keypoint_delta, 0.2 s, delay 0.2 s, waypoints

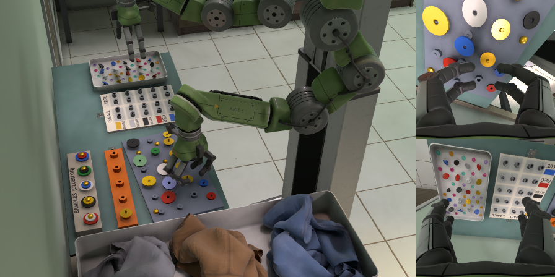R -247 1009 1659, 0 100 0, 38 0 -92, 126, tips 18 -74 147, 18 74 147, -18 74 147, -18 -74 147. L -45 1128 1169, 0 100 0, 76 1 65, 34, tips 18 25 131, 18 -25 131, -18 -25 130, -18 25 130. Base. Camera 1174, 0 65 76, 100 0 0

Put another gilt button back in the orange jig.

R499500500r500500500 L503501502504500505498501498t500501500i500500500m500500500r500500500 B500500500
